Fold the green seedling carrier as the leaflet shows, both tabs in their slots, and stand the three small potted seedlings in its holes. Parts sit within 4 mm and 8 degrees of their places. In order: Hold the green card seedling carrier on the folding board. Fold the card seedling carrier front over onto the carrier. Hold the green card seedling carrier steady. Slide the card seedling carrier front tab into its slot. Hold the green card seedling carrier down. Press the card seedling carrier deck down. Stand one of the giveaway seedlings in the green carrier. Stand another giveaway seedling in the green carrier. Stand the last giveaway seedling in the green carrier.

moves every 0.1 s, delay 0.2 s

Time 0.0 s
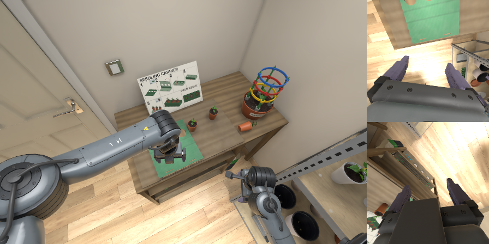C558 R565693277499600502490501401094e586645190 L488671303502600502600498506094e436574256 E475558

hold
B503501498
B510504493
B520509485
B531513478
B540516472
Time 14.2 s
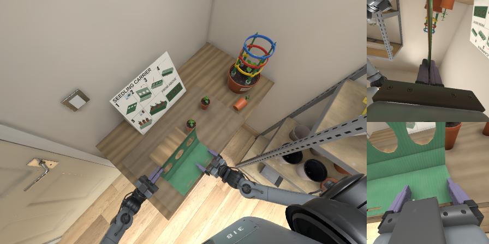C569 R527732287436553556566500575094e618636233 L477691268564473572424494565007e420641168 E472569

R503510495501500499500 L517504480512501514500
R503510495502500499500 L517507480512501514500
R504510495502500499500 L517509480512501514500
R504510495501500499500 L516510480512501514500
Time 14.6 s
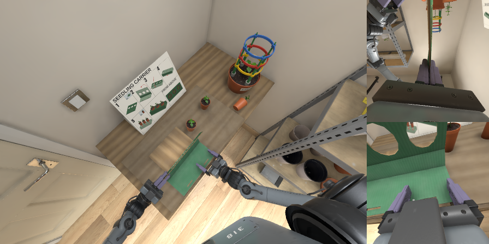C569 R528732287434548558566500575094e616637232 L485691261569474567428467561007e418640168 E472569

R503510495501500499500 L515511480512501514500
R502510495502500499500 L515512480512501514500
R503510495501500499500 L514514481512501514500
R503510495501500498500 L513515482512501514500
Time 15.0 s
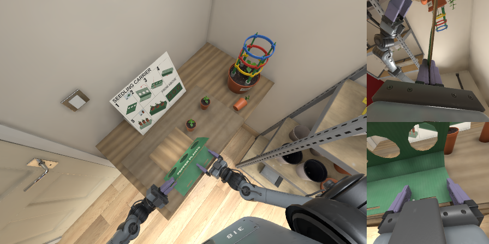C569 R528732287432543559566500575094e615638231 L492694255574477564436446555007e417640169 E472569

R502510495500500498500 L512517482512501514500
R502510495 L511518483512501514500
R502510496499500496500 L510520483512501514500
L509521484512501514500
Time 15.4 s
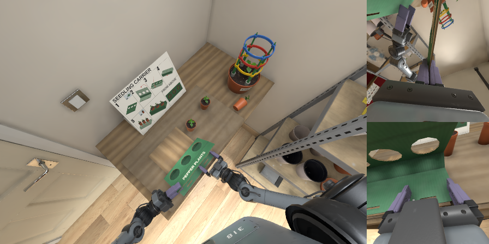C569 R528732287431539561566500575094e614639230 L499701249578483560452423541007e418641173 E472569

L507521485511501513500
L504517488508501510500
R503508494 L502512490505502507500
R509498488497500495500 L499508492
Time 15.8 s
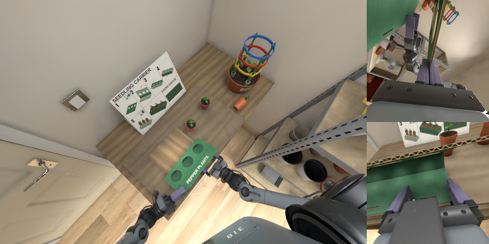C569 R528732287431539561566500575094e614639230 L503708246581488558467410527007e421643176 E472569

R515486480495500494500 L498504493500501501500
R521477471493500492500
R526477466491500489500
R522477465489500487500e533466500
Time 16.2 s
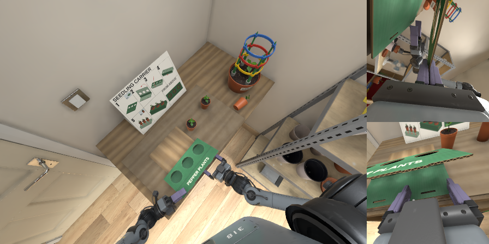C569 R533727281433546558566500575094e620634229 L503710244582489556470408525007e421643176 E472569

R513475469488500487492
R502474477488500487500
R494474484488500486486
R487474489488500486500 L501503499501500501500
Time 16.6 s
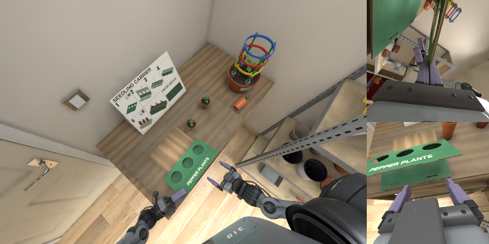C569 R541717266444568548566501575094e634620228 L503710244582489557470408526007e421643176 E472569

R483475491488500486495 L502505498502500503500
R476479493488500486500 L503507497503500505500
R468485496489500486500 L504509496505500506500
R459495500490500489500 L504509496506500507500
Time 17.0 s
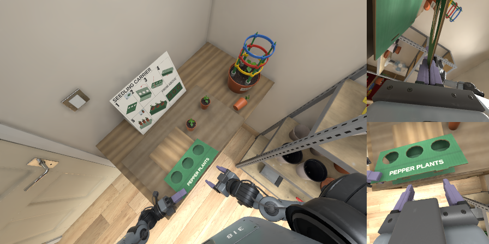C569 R534705262461585534566500575077e635618228 L504711244582490556473407523007e421643177 E472569

R453506504492500492500 L504509496505501506500
R451514507494500494500 L503508497504501505500
R454520508495500495500 L502505498503500503500
R466531509497500496500 L501503499501500502500
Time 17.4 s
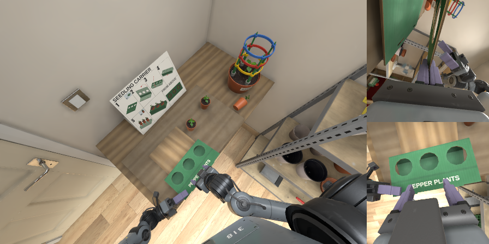C569 R516704262474594522566500575077e616636225 L505715242583493555482403516007e423644178 E472569

R478541509
R486547508
R491547508499500500500
R495535506
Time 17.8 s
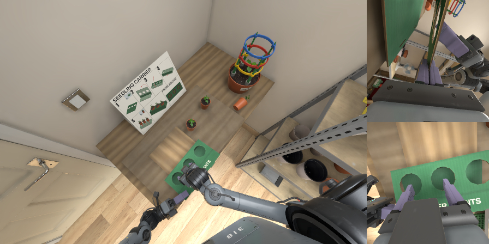C569 R502719267479596519566500575077e595647225 L506716242583495555484402514007e423644178 E472569

R497520503
R499511502
R500508501
R500507500
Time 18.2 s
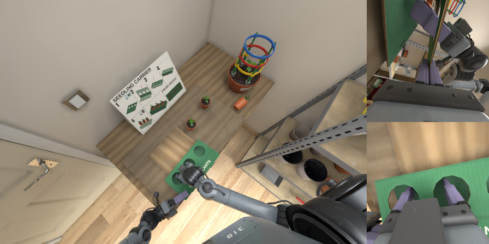C569 R499732269479596518566501575077e587648222 L506716242583495555484402514007e423644178 E472569

R500507500
hold
R500506500
hold
hold
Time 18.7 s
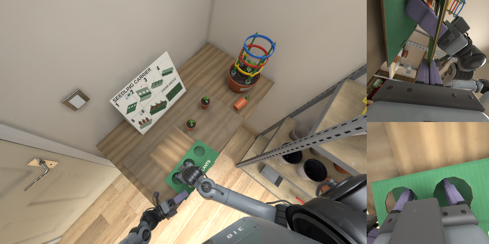C569 R499734269479596518566500575077e585649222 L506716242583495555485402514007e423644178 E472569

L501502499504499504500
L502503498508499509500
L502505498513499515500
L502506499517499520500
L502507499519499522500
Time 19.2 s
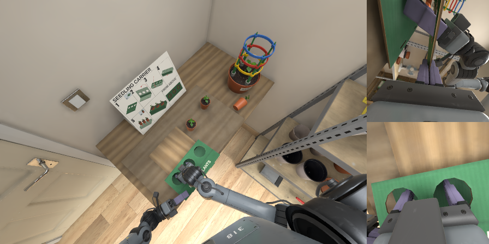C569 R499734269479596518566500575077e585649222 L506717241583498555493400506007e422644179 E472569

L501506499519499522500
L501506500519499523500
L500506500519500523500
L499506501519500523500
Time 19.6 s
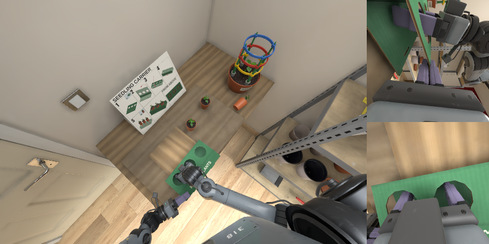C569 R499734269479596518566500575077e585649222 L507720241582507556521404482007e420643181 E472569

L499506501519500523500
L499505501519500523500
L499505501519500523500
L497507503519500523500
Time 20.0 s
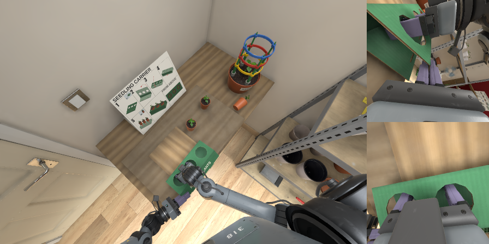C569 R499734269479596518566500575077e585649222 L507723241577519561553428456007e418641183 E472569

L496508503519501522500
L496507504519501522500
L496507504518500522500
L497505503514500517500e507504504
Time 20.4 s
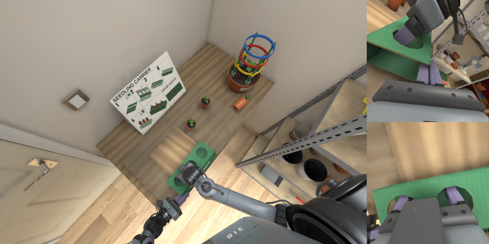C569 R499734269479596518566500575077e585649222 L505726242570526567571464440007e420642184 E472569

L498503502509500511500
hold
L500500501502500502500
L500500500
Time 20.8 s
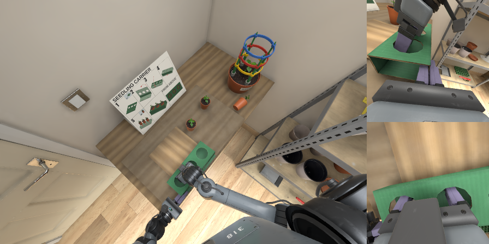C569 R499734269479596518566500575077e585649222 L504728243564527572576489436007e422643185 E472569

hold
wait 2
L502500499
L502500498
L502499498
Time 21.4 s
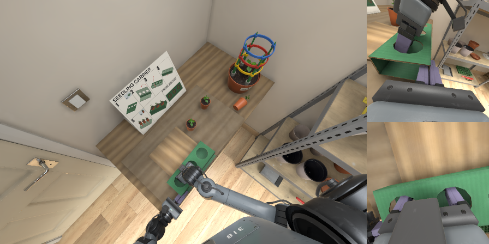C569 R499734269479596518566500575077e586649222 L504728243564528572576491436007e422644185 E472569

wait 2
L503500498
hold
L504500497
hold
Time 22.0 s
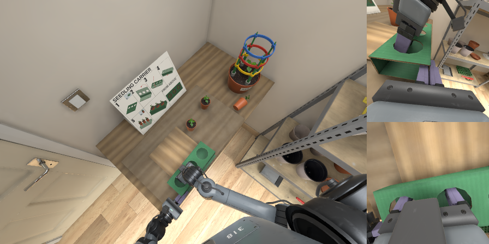C569 R499734269479596518566500576077e586649222 L504728243564528572576491436007e422644185 E472569

hold
L504500496
L505500496501501501500
hold
hold
L505500495
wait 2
L504502496502501503500
L504504496504501505500
L504505496503501504500
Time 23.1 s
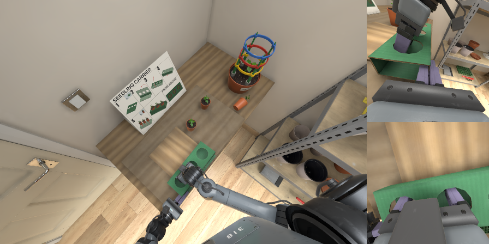C569 R499734269479596518565500576077e586649222 L504728243563527572576492436007e423644185 E472569

L504505496502501503500
L504506496
L505506496
L505504495
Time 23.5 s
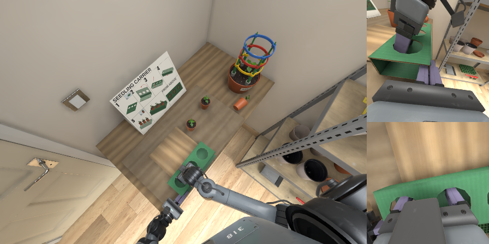C569 R499734269479596518565500576077e586649222 L504730243562528573576498435007e425645185 E472569

hold
hold
L501500499500500500500
hold
hold
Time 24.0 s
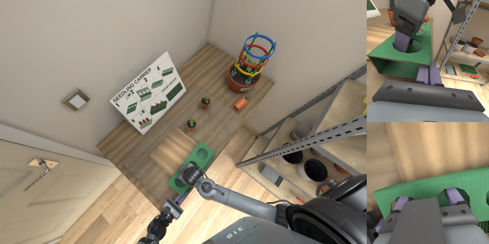C569 R499734269479596518565500576077e586649222 L504731243562527573576498436007e425645185 E472569

hold
L500500500500500500500
hold
hold
hold
L500500500500500500500
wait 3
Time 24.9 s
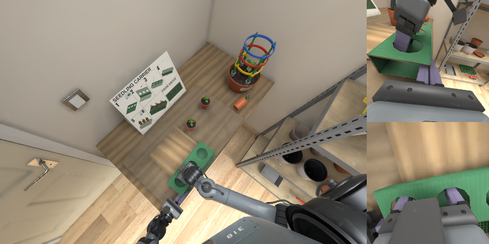C569 R499734269479596518565500576077e586649223 L504731243562527573577496436007e425645185 E472569

L500500500500500500514
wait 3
R501505500 L498500499501500501500
R504496497 L493498488501501502500
R508483494 L487495476501501502505
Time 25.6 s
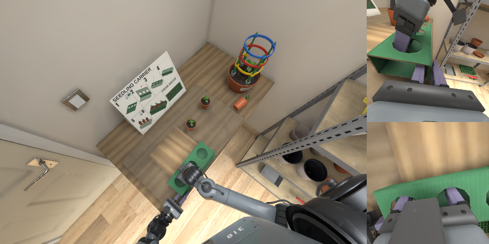C569 R499734269479596518565500576077e586649223 L504731243562527573577496436021e425645185 E472569

R510467491 L483491472
R511457491 L480487474500500500534
R511457492 L477478474
R509461497501501500500 L474469471500500500540
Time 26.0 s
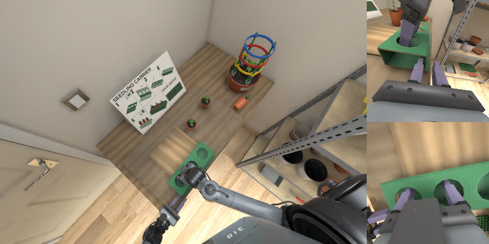C569 R502723266479596518566501576077e594646222 L498728234563528573576499435032e417641179 E472569

R509469513503503502500 L474466469500500500540
R510478532505505504500 L475467471
R511486543506507505500 L485478482
R510491548506507505503 L494492494
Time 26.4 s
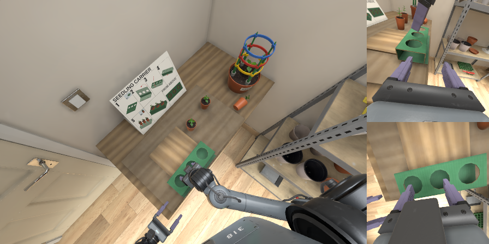C569 R506709267478595520567500574077e601645227 L488716222562529573576499435083e405632174 E472569

R511493551507507505500
R510493550507508506500
R509493549507508506500
R510494549507507505500
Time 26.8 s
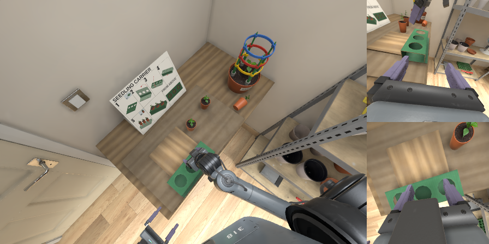C569 R511704290473590533575499566080e598644220 L484711218562528573576499435094e400627171 E472569

R510493550507507505500
R509493549506507506500
R509494542505506505500
R507495534505505504500
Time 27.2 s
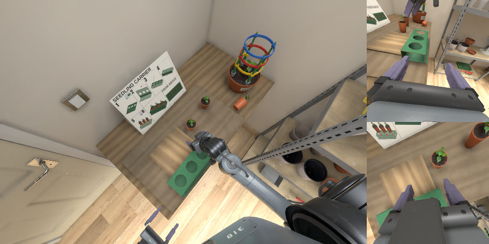C569 R515701310470585544582499558080e594646221 L484711218562528573576499435094e400627171 E472569

R504497520503503502500
hold
hold
hold
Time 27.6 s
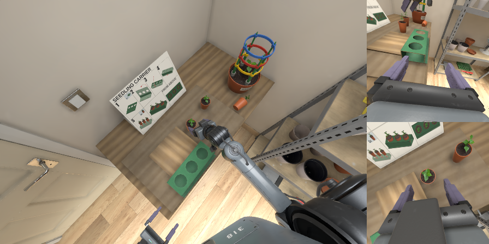C569 R518699324469580551586501552080e590648225 L484711218562528573576499435094e400627171 E472569

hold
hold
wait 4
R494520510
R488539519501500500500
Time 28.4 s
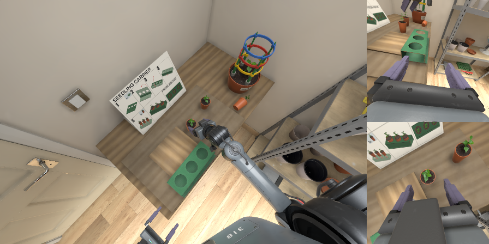C569 R518699324469580551586500551080e590648225 L484711218562528573576499435094e400627171 E472569

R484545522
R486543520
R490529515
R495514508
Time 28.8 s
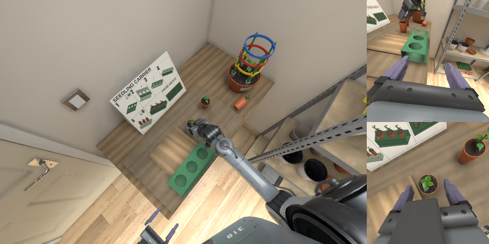C569 R512717333469580552586500551080e582651235 L484711218562528573576499435094e400627171 E472569

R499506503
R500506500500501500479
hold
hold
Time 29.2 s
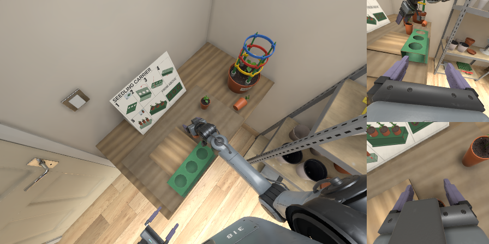C569 R510720335469580552586500551080e580651237 L484711218562528573576499435094e400627171 E472569

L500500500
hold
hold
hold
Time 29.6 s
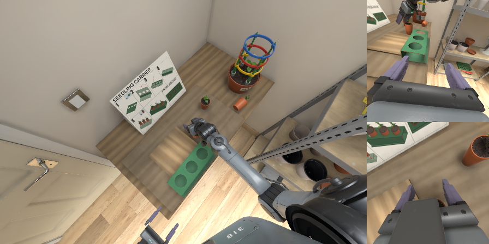C569 R510720335470580551586500551059e579651237 L484711218562528573576499435094e400627171 E472569

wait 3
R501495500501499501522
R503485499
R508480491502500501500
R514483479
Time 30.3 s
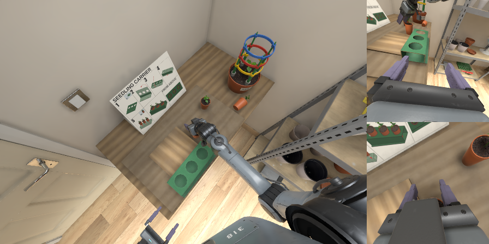C569 R511718335469580551586500551059e581651237 L484711218562528573576499435094e400627171 E472569

R519489471
R520493471
R517496474500501500500
R513498479
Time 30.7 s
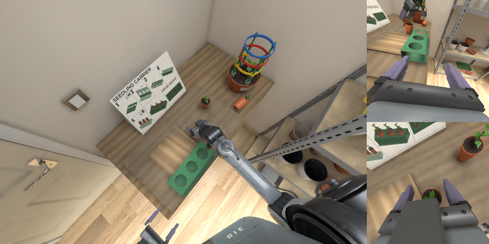C569 R517712326469579552586500551081e590648226 L484711218562528573576499435094e400627171 E472569

R507499489
R503500497
R500500500
hold
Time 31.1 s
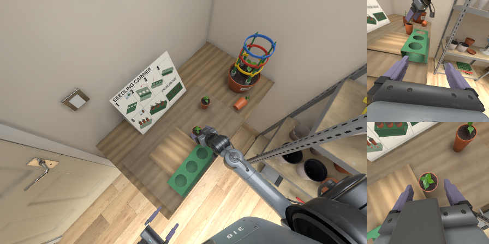C569 R522711319469579552586500550081e593646220 L484711218562528573576499435094e400627171 E472569

hold
hold
R495517508
R491531514500499500500
R491525513500499500500
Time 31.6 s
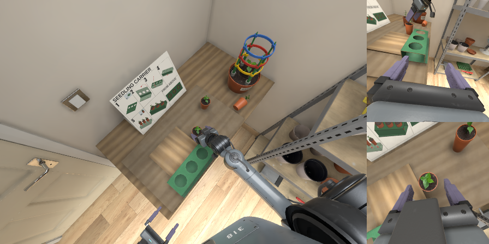C569 R522711318469579552586500550081e593646220 L484711218562528573576499435094e400627171 E472569

R496513507
R498506503
hold
hold
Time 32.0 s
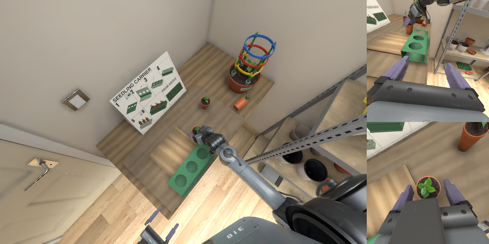C569 R519721323469580552586500551081e588649227 L484711218562528573576499435094e400627171 E472569

R501500500500500500478
hold
hold
hold
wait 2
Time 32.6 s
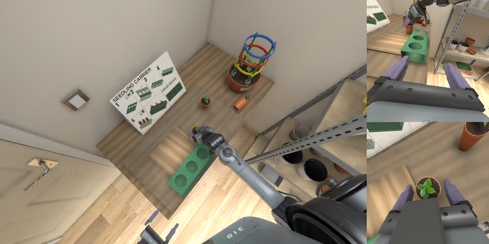C569 R519721324469580552586500551079e588649227 L484711218562528573576499435094e400627171 E472569

hold
hold
R500500500500500500496
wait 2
R500491500
R500480500
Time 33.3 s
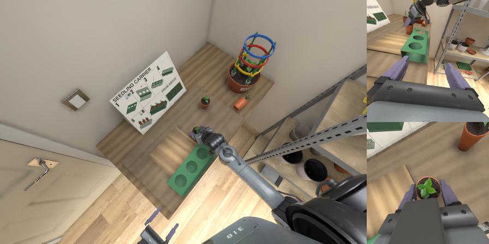C569 R519721324469580552586500551061e588649227 L484711218562528573576499435094e400627171 E472569

R500467499
R498459496
R494462484500497500500
R489472470500493500500
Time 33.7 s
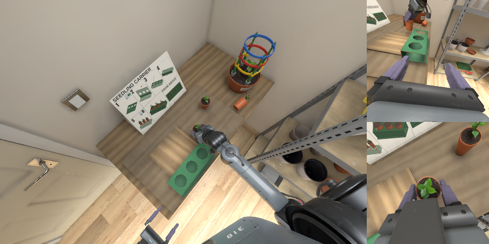C569 R519711323469580552586500551061e590648225 L484711218562528573576499435094e400627171 E472569

R486486459500491500500
R484496455500491500500
R483500453500491500500
R483500453500490500500
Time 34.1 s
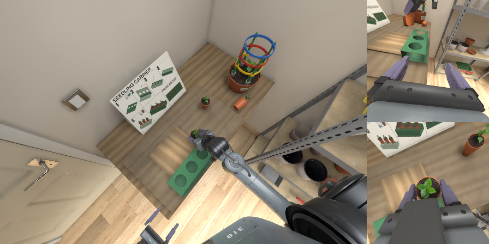C569 R513701306463580548579500561061e596644216 L484711218562528573576499435094e400627171 E472569

R484500453500490500500
R484500454500490500500
R484501453500490500500e504491482
R484500453500490500500
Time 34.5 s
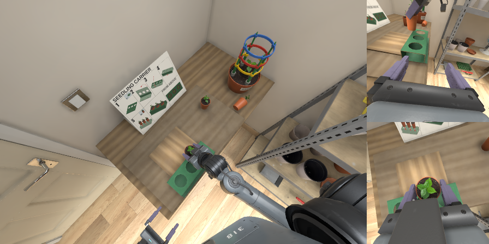C569 R506701285457580542569500572061e601640210 L484711218562528573576499435094e400627171 E472569

R484500452500491500500
R484500455500491500500
R486500460500492500500
R489500468500493500500
